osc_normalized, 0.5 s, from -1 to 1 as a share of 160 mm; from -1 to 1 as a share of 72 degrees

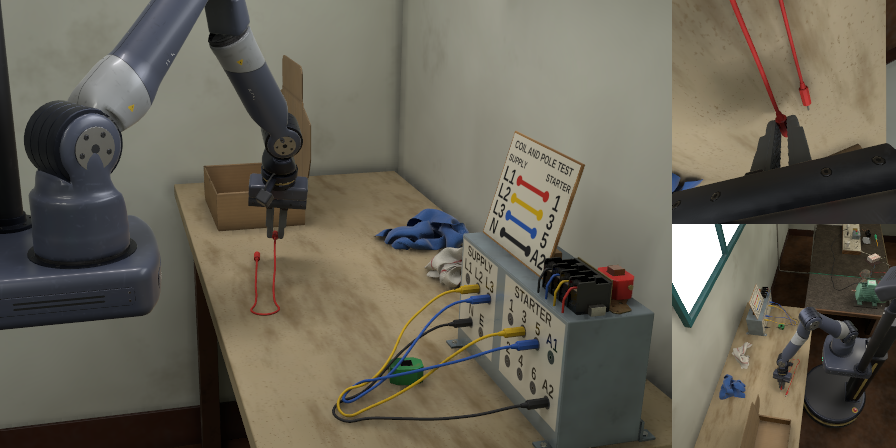R 424 295 63, 0 33 -94, -97 22 7, 11. Base. Camera 93 -1364 643, 25 91 -32, 97 -26 1

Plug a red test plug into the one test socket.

[-0.026, -0.646, 0.236, -0.033, 0.066, -0.154, 1.00, 0.000, 0.000, 0.000]
